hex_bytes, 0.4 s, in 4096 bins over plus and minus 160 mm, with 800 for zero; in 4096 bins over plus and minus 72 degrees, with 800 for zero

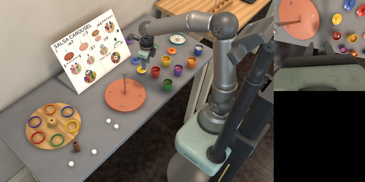R 49 1020 998, 0 100 1, 39 -1 92, 40. Base. Camera 1203, 0 78 63, 100 0 0

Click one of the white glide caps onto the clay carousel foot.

88738A96F806805729A24800800800
